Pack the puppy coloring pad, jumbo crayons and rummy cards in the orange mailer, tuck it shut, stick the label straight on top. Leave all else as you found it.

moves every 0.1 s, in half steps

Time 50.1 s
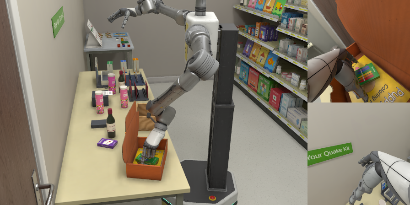C524 R441584762438564456428475565104t509490633i525612635m507613635r489613631e504570853 L492713576484598508540500591073t509510633i516389635m507453580r489456571e552593565

L505418511500496500500
L513412533500484500500
L521416556502474498500
L521426568502466496500
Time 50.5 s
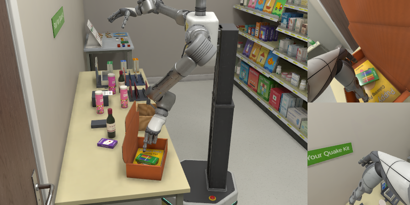C524 R441584762438564456428475565104t509490633i525612635m507613635r489613631e504570853 L494696582483598506531499595073t509510633i516389635m507453580r489456571e549578566

L519438572500462496500
L515444574501462494500
L511446571501462492500
L507446569499462490500
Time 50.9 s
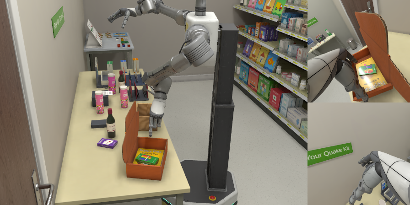C524 R441584762438564456428475565104t509490633i525612635m507613635r489613631e504570853 L497683596485599502504499600073t509510633i516389635m507453580r489456571e546581566

L501446568499462490500
L498444566499464490500
L494444562499464488500e434564514
L489448553499468486500e413526522
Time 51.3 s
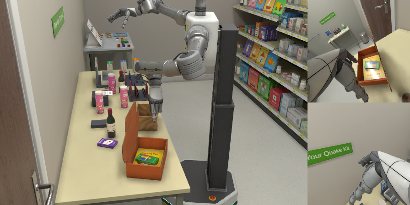C524 R441584762437564456428475565104t509490633i525612635m507613635r489613631e504570852 L497672609492600498478500597073t509510633i516389635m507453580r489456571e538596567

L483450547499472486500e401480527
L480450542497472488500e399452528
Re500502500 L476446542497468486500e402444535
Re500502500 L470442541498466484500e410446537
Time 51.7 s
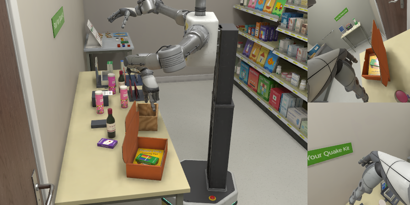C524 R441584762437564456428475565104t509490633i525612635m507613635r489613631e504570852 L494662617502600496458505591073t509510633i516389635m507453580r489456571e518588573

L460440538500466484500e422448539
L450442535500464484500e428452541
L443448531500464484500e434454542
L431456523500464484500e438458542
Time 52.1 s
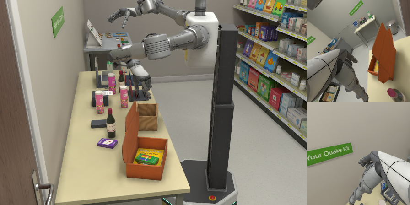C524 R441584763437564456428475565104t509490633i525612635m507613635r489613631e504570852 L484650625515599497437512577073t509510633i516389635m507453580r489456571e504578581

L418466514501466486500e439466546
L409484507503466490500e443476545
L404508499502468496500e443482549
L406532491502472502500e443488551
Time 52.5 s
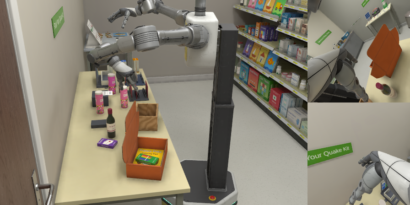C524 R441584763437564456428475565104t509490633i525612635m507613635r489613631e504570852 L466647627524597503421517559073t509510633i516389635m507453580r489456571e492572590

L413554486503476506500e445492553
L423570482503480510500e451510546
L435582482501486514500e460536534
L447592483500488516500e467550527
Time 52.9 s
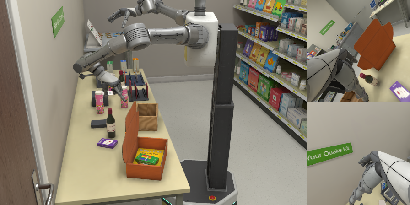C524 R441584763437564456428475565104t509490633i525612635m507613635r489613631e504570853 L448660624518598508412513546073t509510633i516389635m507453580r489456571e482574599

L457600486500490516500
L465604489501494514500
L475608490501496512500
L483606492499496512500
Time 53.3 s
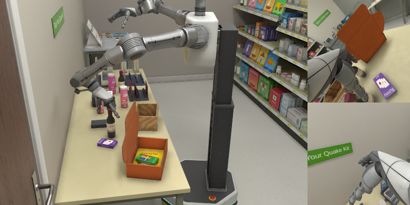C524 R441584762438564456428475565104t509490633i525612635m507613635r489613631e504570853 L439681621510599509409505541073t509510633i516389635m507453580r489456571e478586604

L488602495499498510500
L494588497
L500566500500500504500
L504540502
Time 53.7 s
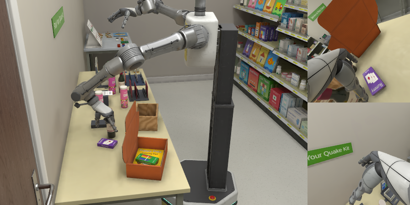C524 R441584762438564456428475565104t509490633i525612635m507613635r489613631e504570853 L437699620506599509408502539073t509510633i516389635m507453580r489456571e475599608

L506518501
L504504500
L504498500500500502500
hold
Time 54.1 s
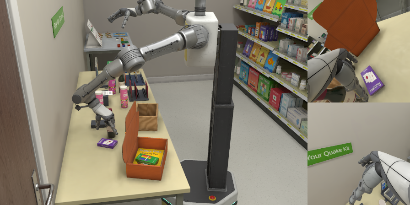C524 R441584763438564456428475565104t509490633i525612635m507613635r489613631e504570853 L437702620505599509408501539073t509510633i516389635m507453580r489456571e475600609

hold
L504514502
L504530502502500500500
L504546500
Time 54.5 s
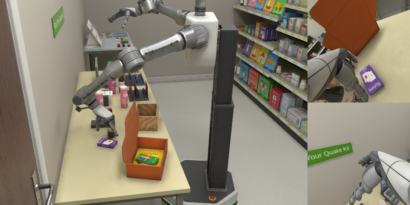C524 R441584763438564456428475565104t509490633i525612635m507613635r489613631e504570853 L437705620504599509408500539073t509510633i516389635m507453580r489456571e475603609

L502550500
L504550500
L504542500500500502500
L504534500
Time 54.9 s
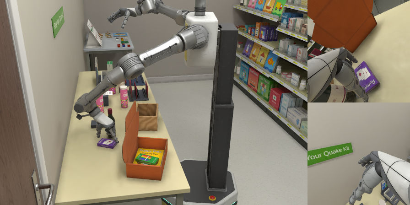C524 R441584763438564456428475565104t509490633i525612635m507613635r489613631e504570853 L437716620504599510408500539073t509510633i516389635m507453580r489456571e475611613

L502526502
L502514502
hold
hold
hold
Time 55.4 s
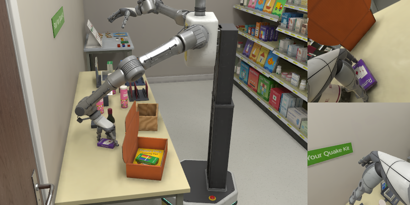C524 R441584763438564456428475565104t509490633i525612635m507613635r489613631e504570853 L437719620504599510408500539073t509510633i516389635m507453580r489456571e475614615

Lt501494501i500503501
L504498500t501493501i500505501
hold
Lt501496500i500503500
Li500502501
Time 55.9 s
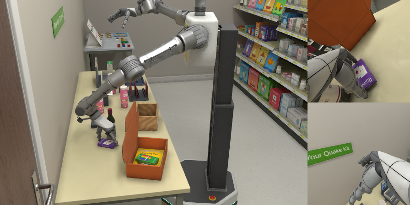C524 R441584763438564456428475565104t509490633i525612635m507613635r489613631e504570853 L437720620504599510408500539064t510504634i516394636m507453580r489456571e475614615

Lt500491502i500509502m500500498r500500498
Lt500484502i501518503m500500496r500500497
Lt500482502i501521503r500500497
Lt500478502i500515502m500500497r500500497
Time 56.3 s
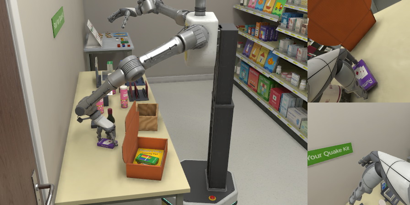C524 R441584763438564456428475565104t509490633i525612635m507613635r489613631e504570853 L437719620504599510408500539064t509506634i517398637m507453577r489456568e475614615

Lt501478502m500500497r500500497
Lt501478502m500500497r500500497
Lt501478502m500500497r500500497
Lt501478502m500500497r500499497
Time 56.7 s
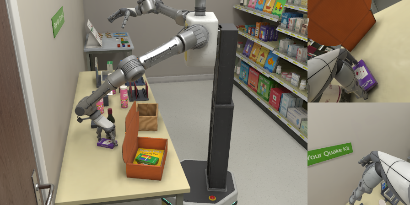C524 R441584763438564456428475565104t509490633i525612635m507613635r489613631e504570853 L437719620504599510408500539064t509506634i516399637m507453573r489456565e475614615

L502492500t501478502i500512501m500500497r500499497
L502480500t501478502m500500497r500499497
L502464500t501478502m500499497r500499498
L502450502t501478502
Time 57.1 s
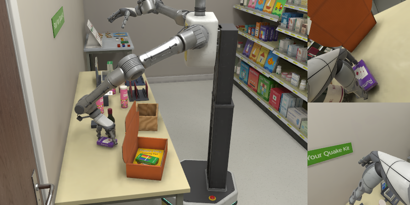C524 R441584762438564456428475565104t509490633i525612635m507613635r489613631e504570853 L437716620504599510408500539064t509506634i516399637m507453569r489455561e475611613

L504448502t501478502m500499498r500498499
L502456500t501478502
L502472500t501478502
L502486502t501478502
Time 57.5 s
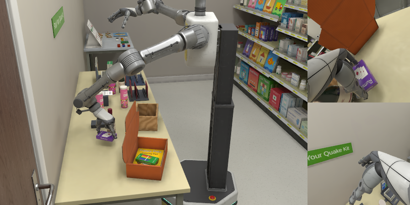C524 R441584763438564456428475565104t509490633i525612635m507613635r489613631e504570853 L437707620504599510408499539064t509506634i516399637m507452567r489453560e476604609

Lt501478502
Lt501478502
Lt501478502
L504488500502500500500t502478502
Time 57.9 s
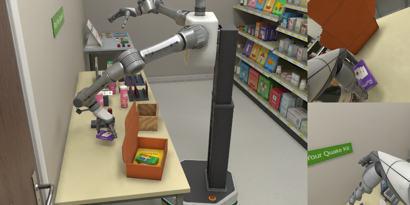C524 R441584763438564456428475565104t509490633i525612635m507613635r489613631e504570853 L437707620504599510408500539064t509506634i516399637m507452567r489453560e476604609

L504472500504498500500t502477502
L504448498508496501500t502477502
L506422499512496501500t502477502
L506400499514496501500t502477502
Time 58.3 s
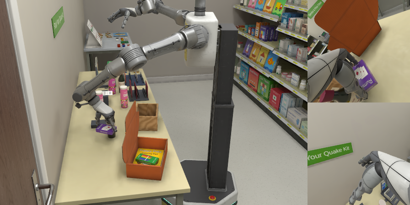C524 R441584762438564456428475565104t509490633i525612635m507613635r489613631e504570853 L438695620503599516407496537064t509506634i516398637m507452567r489453560e478597604

L508390499516494502500t502477502
L510388499518494500500t502477502
L512388499520494500500t502477502
L516388502522494500500t502477502
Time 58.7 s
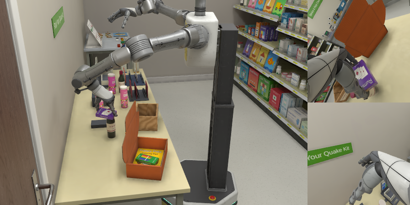C524 R441584762438564456428475565104t509490633i525612635m507613635r489613631e504570853 L439672620501596529406491532064t509506634i516398637m507452567r489453560e486584594

L522390504524494500500t502477502
L534394505526496503500t502477502
L545400508528500505500t502477502
L563414514528506505500t502477502i500511501e566460460
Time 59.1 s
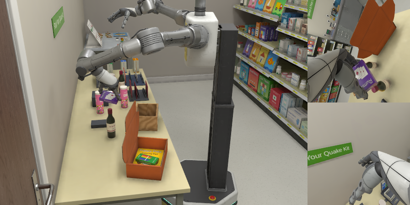C524 R441584762438564456428475565104t509490633i525612635m507613635r489613631e504570853 L446650622497589546406482528064t509506634i516398637m507452567r489453560e498574585

L582436522525512506500t502477502e574462461
L596464525521520510500t502477502e578468463
L604490524515528513500
L602512522507532513500
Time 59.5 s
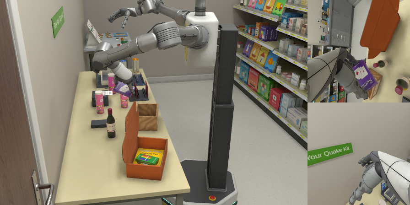C524 R441584762438564456428475565104t509490633i525612635m507613635r489613631e504570853 L466644627498582557413470540064t509505634i517398637m507452567r489453560e515567577

L595524517501534514500
L583530510497536514500
L576532505493536513500
L566532500491534513500
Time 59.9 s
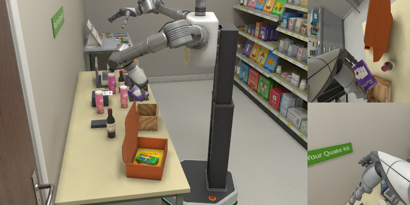C524 R441584762438564456428475565104t509490633i525612635m507613635r489613631e504570853 L483651628503584554430464561064t509505634i517398637m507452567r489453560e526564573

L561534496491534513500
L555534491489534513500
L549532489489534513500
L544530484487534513500
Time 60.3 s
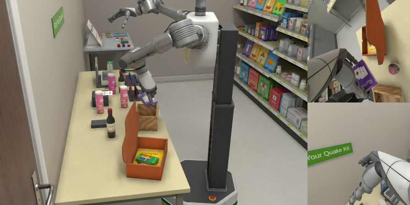C524 R441584762438564456428475565104t509490633i525612635m507613635r489613631e504570853 L494659625507588546451463579064t509505634i517398637m507452567r489453560e532564572

L540530480487534513500
L535532475487534515500
L531532471487532515500
L525530466487532513500
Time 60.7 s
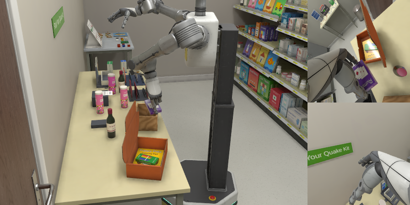C524 R441584762438564456428475565104t509490633i525612635m507613635r489613631e504570853 L500666619508593536475467591064t509505634i517398637m507452567r489453560e536563571

L522530462487532513500
L516532457485534513500
L513532453485534513500
L507532448487534513500
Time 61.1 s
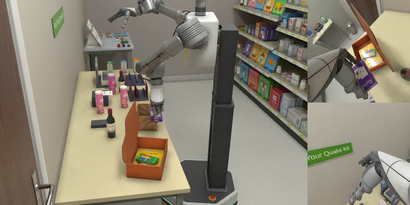C524 R441584762438564456428475565104t509490633i525612635m507613635r489613631e504570853 L503673609507597525501475597064t509505634i517398637m507452567r489453560e540563571

L503532444487534513500
L498534438485534513500
L492536433485532513500
L485538428485532513500t504476502i499510501
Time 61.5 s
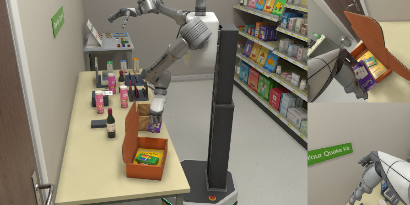C524 R441584762438564456428475565104t509490633i525612635m507613635r489613631e504570853 L501681595503599515527485595064t509505634i517398637m507452567r489453560e544562570

L479540424485534511500
L476544421485534511500
L475548427487532511500
L480544442489526507500
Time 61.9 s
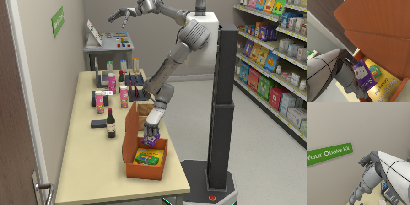C524 R441584762438564456428475565104t509490633i525612635m507613635r489613631e504570853 L496691579499600505550496587064t510505634i516398637m507452567r489453560e542565570

L486536462491518505500
L492522481494510503500
hold
hold
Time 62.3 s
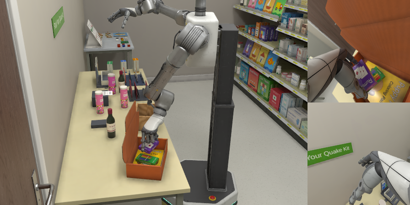C524 R441584762438564456428475565104t509490633i525612635m507613635r489613631e504570853 L494696575498600502555499583064t510505634i516398637m507452567r489453560e539568569

hold
L502498502500500502500
hold
hold
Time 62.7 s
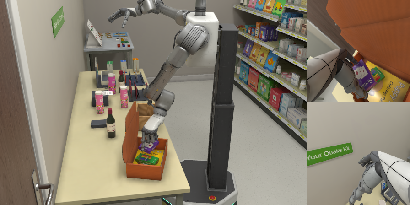C524 R441584762438564456428475565104t509490633i525612635m507613635r489613631e504570853 L494696575497600502556500583064t510505634i516398637m507452567r489453560e539568569

hold
L500510500498506500500e480506502
L496522500498510498500e474518501
L492528499498512498500
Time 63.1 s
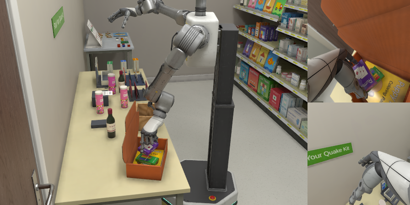C524 R441584762438564456428475565104t509490633i525612635m507613635r489613631e504570853 L493699575498600502559500580064t510505634i516398637m507452567r489453560e537570570

L496530500498510498500e488530497
L496528500498512500500e507536493
L500528500498510500500e521542490
L500526500498510500500e529540489
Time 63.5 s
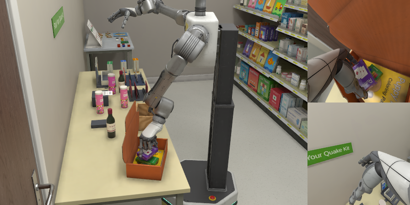C524 R441584762438564456428475565104t509490633i525612635m507613635r489613631e504570853 L492706575499600501565500576064t510505634i516398637m507452567r489453560e537576568

L498526502498508500500e527542491
L500524500498506500500e531540491
L500520502500506500500e531538493
L502514500500504500500e527532495
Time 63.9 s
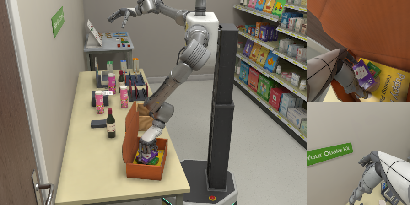C524 R441584762438564456428475565104t509490633i525612635m507613635r489613631e504570853 L492711575500600500569500572064t510505634i516398637m507452567r489453560e544585566

L502508502e514518497
Le508506499
L502498502
hold
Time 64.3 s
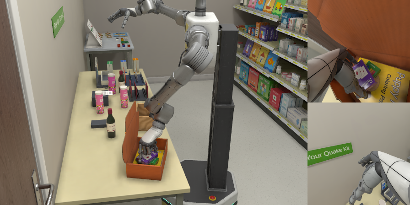C524 R441584762438564456428475565104t509490633i525612635m507613635r489613631e504570853 L492712574500600500569500572064t510505634i516397637m507452567r489453560e546587566

Lt502482502i500508501
Lt501494501i500503501
Lt500501500i500499500
hold
Lt500501500i500499500
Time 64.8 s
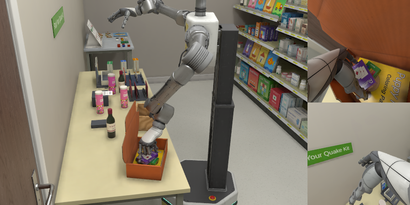C524 R441584762438564456428475565104t509490633i525612635m507613635r489613631e504570853 L492712574500600500569500572067t509507633i516396637m507452567r489453560e546587566

hold
Lt500502500
hold
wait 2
Lt500502500i500496499m500501506r500502505
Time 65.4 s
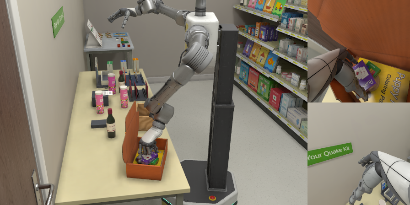C524 R441584762438564456428475565104t509490633i525612635m507613635r489613631e504570853 L492712574500600500569500572068t509509633i516396637m507452567r489453560e546587566

Li500494498r500503507
Li500493498m500499508r500503507
Lm500500507r500501506
Lr500501504
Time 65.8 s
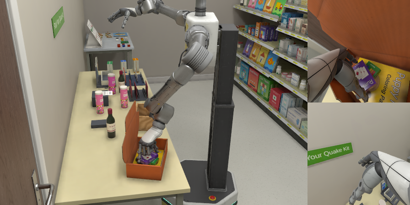C524 R441584762438564456428475565104t509490633i525612635m507613635r489613631e504570853 L492712574500600500569500572073t509510633i516391635m507452576r489456568e546587566

Li500497499m500501504r500500503
hold
Lr500500501
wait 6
L504482502
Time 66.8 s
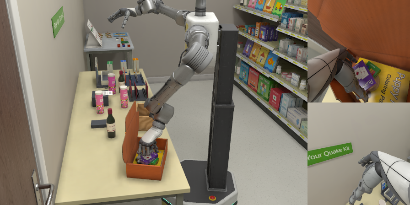C524 R441584762438564456428475565104t509490633i525612635m507613635r489613631e504570853 L492712574500600500569500572073t509510633i516389635m507453580r489457571e546587566

L504462502
L502434502496498500500
L502416502490494497500
L504400502484488494500
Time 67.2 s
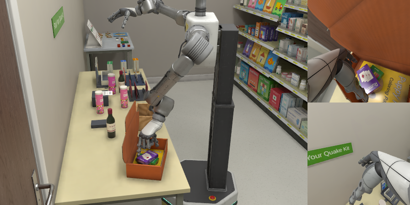C524 R441584762438564456428475565104t509490633i525612635m507613635r489613631e504570853 L492700574501600497568502573073t509510633i516389635m507453580r489457571e545576567

L506392503478482494500
L508388501473480493500
L510390499471478491500
L512394497471476491500
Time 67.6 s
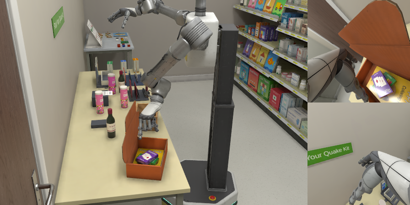C524 R441584762438564456428475565104t509490633i525612635m507613635r489613631e504570853 L493677574507598480557513581073t509510633i516389635m507453580r489457571e545562571

L511400495471474491500
L507402495471474489500
L498402496473476487500
L475404506485482487500
